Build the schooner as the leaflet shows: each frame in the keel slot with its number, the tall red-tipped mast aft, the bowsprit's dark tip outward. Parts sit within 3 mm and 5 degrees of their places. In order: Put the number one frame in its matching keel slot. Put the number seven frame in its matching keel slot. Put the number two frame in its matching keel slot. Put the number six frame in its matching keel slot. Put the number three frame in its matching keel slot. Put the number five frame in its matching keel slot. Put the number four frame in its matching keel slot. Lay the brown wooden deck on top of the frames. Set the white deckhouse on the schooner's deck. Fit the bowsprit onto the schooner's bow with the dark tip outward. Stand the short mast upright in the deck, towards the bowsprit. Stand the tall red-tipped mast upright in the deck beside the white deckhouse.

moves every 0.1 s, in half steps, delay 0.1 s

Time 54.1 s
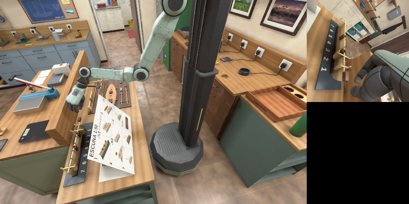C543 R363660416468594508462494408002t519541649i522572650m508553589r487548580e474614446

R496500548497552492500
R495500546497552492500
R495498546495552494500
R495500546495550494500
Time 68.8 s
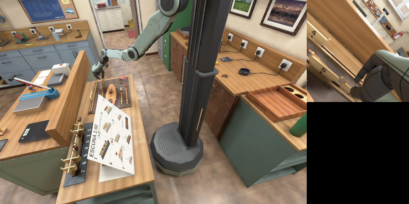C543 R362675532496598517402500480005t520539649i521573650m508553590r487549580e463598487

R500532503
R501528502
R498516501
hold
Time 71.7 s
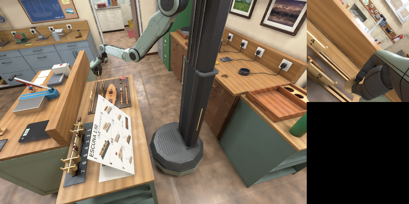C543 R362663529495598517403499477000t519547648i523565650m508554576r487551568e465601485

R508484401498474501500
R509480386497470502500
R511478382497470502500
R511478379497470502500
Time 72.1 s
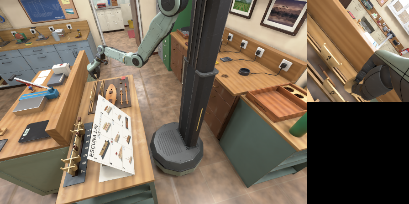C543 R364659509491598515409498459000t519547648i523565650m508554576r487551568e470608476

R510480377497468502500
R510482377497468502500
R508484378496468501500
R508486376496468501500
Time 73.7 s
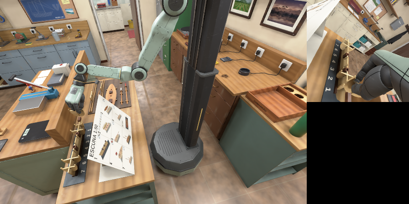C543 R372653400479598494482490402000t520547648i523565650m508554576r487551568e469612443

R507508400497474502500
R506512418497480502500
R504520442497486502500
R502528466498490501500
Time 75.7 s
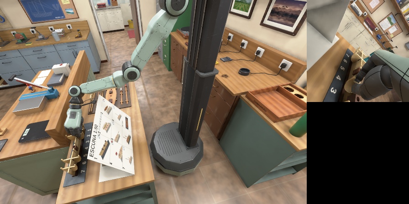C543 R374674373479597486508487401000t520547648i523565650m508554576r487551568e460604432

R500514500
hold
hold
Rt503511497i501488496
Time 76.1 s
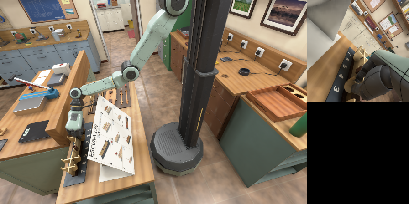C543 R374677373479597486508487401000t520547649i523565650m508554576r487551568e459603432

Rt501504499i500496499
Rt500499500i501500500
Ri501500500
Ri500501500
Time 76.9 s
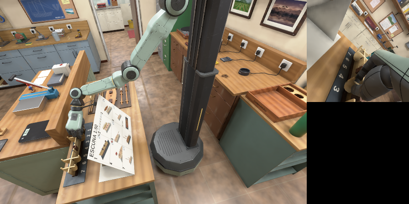C543 R374677373479597486508487401000t520544649i522568651m508554576r487551568e459603432

Rm500499509r500497508
R500498500m500500506r500499506
R500486500504494499500r500500505
R503472500510490497500i500499500m500500503r500500503
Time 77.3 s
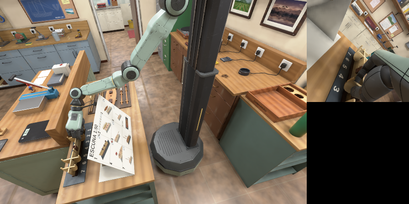C543 R374677373479597486508487401003t520540649i522572650m508553584r487548576e459603432

R503456498515486496500
R505446496518482497500m500500503
R503440498513486498500m500500503
R502446506508496497500
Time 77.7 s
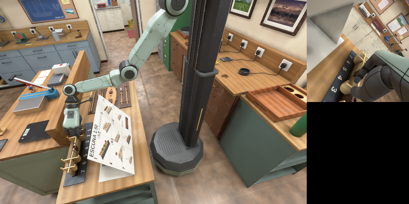C543 R375669373482598494518497402003t520540649i522572650m508553587r487548579e457601429

R498460534503510498500
R497476565500522500500
R497490592500532500500
R495498612500538500500
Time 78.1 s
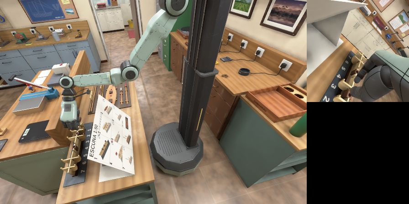C543 R375660380482598498512500401003t520540649i522572650m508553589r487548579e459604432

R495502619500542500500
R493502620500542500500
R493500620502542499500
R493500620502544499500
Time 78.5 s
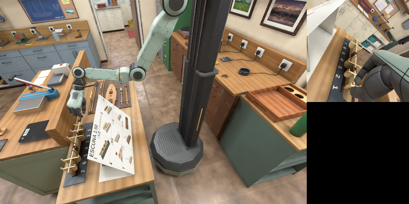C543 R374659406482598503482499402003t520540649i522572650m508553589r487548579e469612443

R493502620500544500500
R495502622500542500500
R493500620503542500500
R492500622503544500500
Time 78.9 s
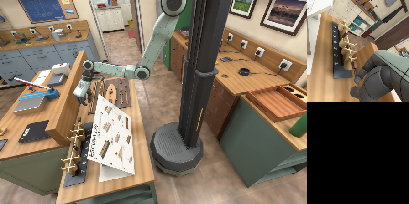C543 R372659432485599507451499413003t520540649i522571650m508553589r487548579e476615451

R492500622502544499500
R492500622502542499500
R493500620503542500500
R492500622503544500500
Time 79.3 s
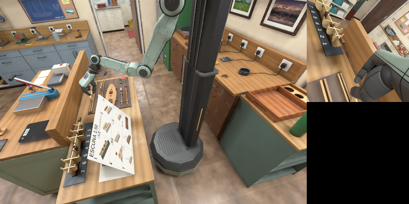C543 R371659459489599512426500433003t520540649i522571650m508553589r487548579e479616458

R493500623503544500500
R492500622503542500500
R492508612501538502500
R494518598501534502500
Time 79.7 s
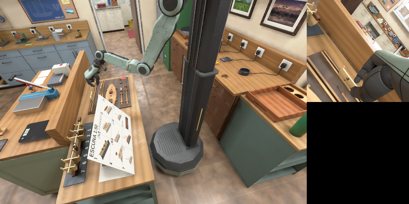C543 R369659486493599515408500461003t520540649i522571650m508553589r487548579e478615464

R496536571503526500500
R495550544503516500500
R497550520
R498536504
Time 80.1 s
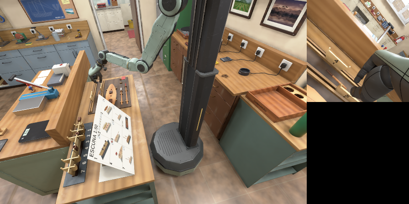C543 R368666503496599516402500480003t520540649i522571650m508553589r487548579e477614469

R499520498
hold
R499500498500500500500
hold
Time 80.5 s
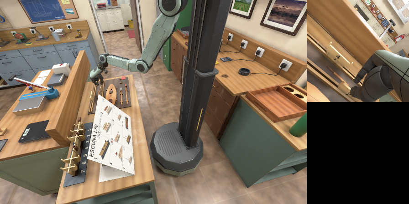C543 R368671504496598517402500480003t520540649i522571650m508553589r487548579e477614469

R500502500t500498500i500502500
R500516500t500497500i499504500
R500528500
R498534501
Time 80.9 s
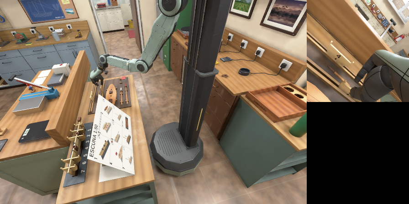C543 R368674504497599517402500480006t519538649i521574650m508553589r487548579e477614469

R498536504
R500534503
R501528502
R500516500
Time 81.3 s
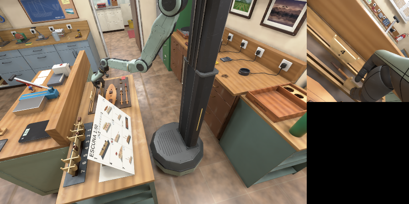C543 R368681504497599517402500480007t519537649i521575650m508553589r487548579e476613469

hold
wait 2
Rt500503500i500499500
Rt500506500i501496500
Rt500506500
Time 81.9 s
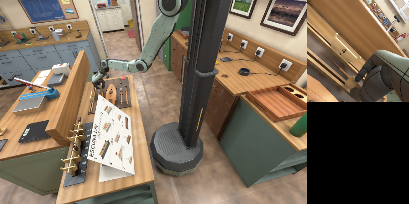C543 R368683504496598517402500480007t520538649i521575650m508553589r487548579e476613470

Rt500505500i500496500
Rt500505500i500496500
Rt500505500i500496500
Rt500505500i501495500
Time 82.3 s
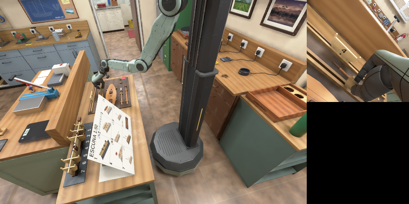C543 R368683504496598517402500480000t520545649i521570650m508553589r487548579e476613470

Rt500501499i500498500
Rt500506498i501495498m500500499
Rt501512496i502489496m500499496r500500497
R500498500t502516494i503486494
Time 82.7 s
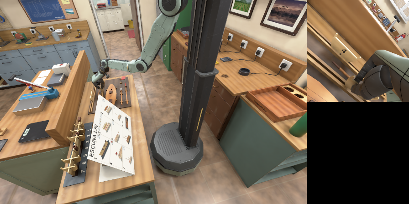C543 R368683504496599517402500480000t520547649i522568650m508553589r487548579e476613470

R500488500m500500496r500500496
R500474500i502486495m500500496r500500497
R500462500t501514495m500500496r500500497
R501452502i502485495m500500496r500500497
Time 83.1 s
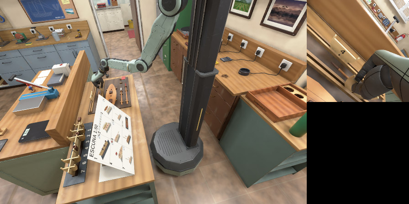C543 R368680504496598517402500480000t520549648i523567650m508552584r487549575e476613469

R501444502m500500496r500501497
R500442500m500500496r500501497
R500452500
R500468500m500501498r500501497
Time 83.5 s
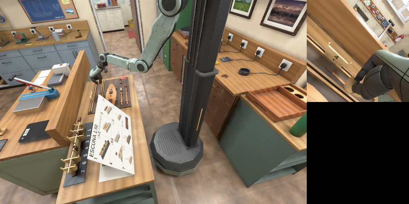C543 R368668505496598517402499480000t519549648i523567650m508552578r487549571e477613469

R500484500
hold
Rt503514495m500501499r500502499
hold
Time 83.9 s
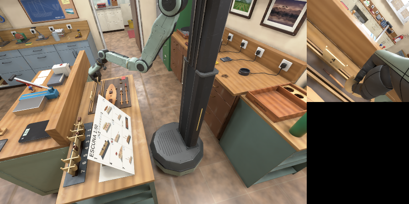C543 R368664505496598517402500480000t519549648i523567650m508553577r487550568e476613469

R500500497
R501496484500496500500
R503494468500492500500
R504490446500486500500
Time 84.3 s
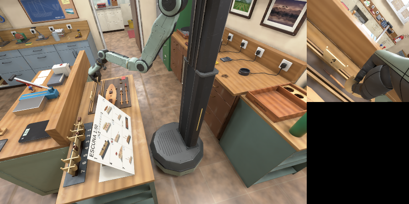C543 R368664503496599517402500479000t520549648i523567650m508554576r487552567e477613469

R506486425498480501500
R507482407497474502500
R508480391497470502500
R510480384496470501500
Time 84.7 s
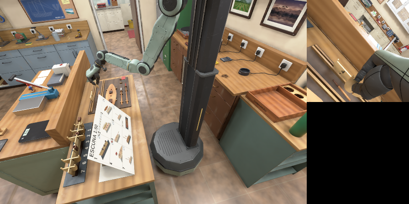C543 R369661488493599515406499465000t520549648i523567650m508554576r487552567e480616464

R509478383496468501500
R509480383496468501500
R508480381497468502500
R509482380497468502500
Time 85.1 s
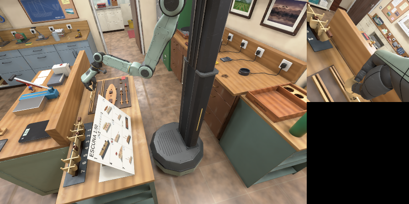C543 R371656462488599511417497444000t520549648i523567650m508554576r487552567e482618457

R509486380496466501500
R509488383496466501500
R508490381496468501500
R508494381496468501500
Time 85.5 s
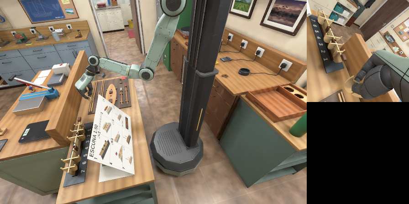C543 R373653435485599506434494425000t520549648i523567650m508554576r487552567e481618451

R508496381494466502500
R508498381495466504500
R509500380497468502500
R508502381496468501500
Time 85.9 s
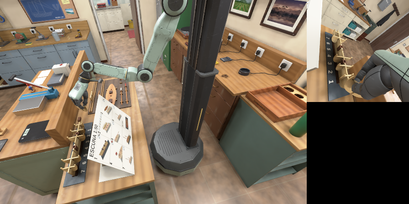C543 R375652409482598500454492411000t520549648i523567650m508554576r487552567e478616445

R507504380494468502500t504514495
R508508381495468504500
R507508384497468502500
R507508384496468501500
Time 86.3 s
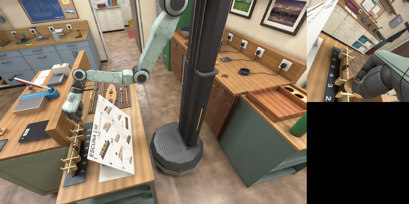C543 R377653382482598494477489403000t520549648i523567650m508554576r487552567e472613436

R507508387496470501500
R506508402497474502500
R504510422497478502500
R503520448497484502500
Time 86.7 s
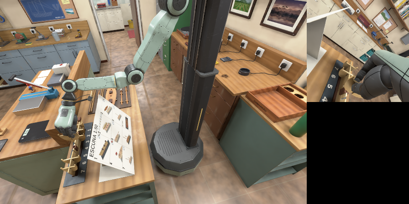C543 R379655358483598488500488401000t520549648i523567650m508554576r487552567e464605426

R500530470497492502500
R500532487497496500500
R499526496
R500516500
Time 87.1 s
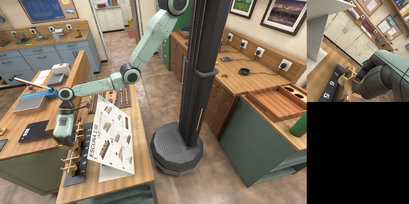C543 R380661349484598485508486401000t520549648i523567650m508554576r487552567e460601422

hold
hold
hold
R498510501500496503500
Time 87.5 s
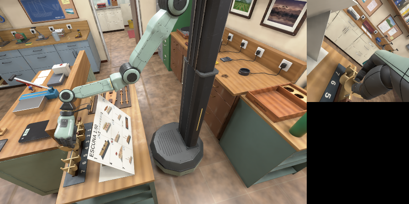C543 R380663349484597485508486401000t520549648i523567650m508554576r487552567e460601421

R497520502501494504500
R497528502
R498532501
R500528500
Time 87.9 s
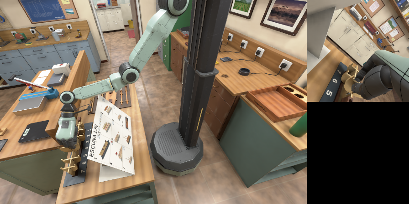C543 R379667350482597485511487402000t520549648i523567650m508554576r487552567e459600421

R500524500
R500524500
R500526500
R500526500
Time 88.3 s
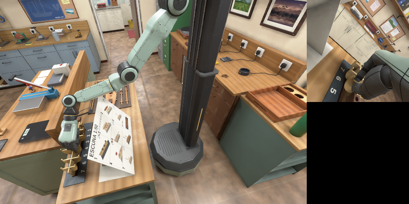C543 R379673350482597485511487402000t520549648i523567650m508554576r487552567e457599421

R500524500
R498514501
hold
R500500500t505514495
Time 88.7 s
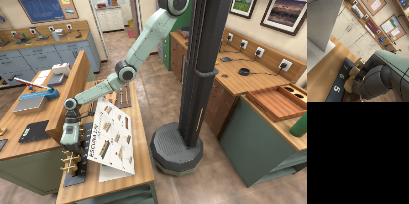C543 R379678350482597485511487402000t520549648i523567650m508554576r487552567e455596420

hold
Rt503510497i501489496
Rt501504499i500496499
Rt499500500i500501500
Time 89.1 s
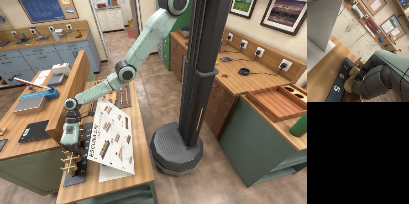C543 R379678350482597485511487402000t520548648i522567650m508554576r487552567e455596420

Rt500499500
Ri500501500
Rt500499500
Rt501497500i500503500
Rt501496499i500504499
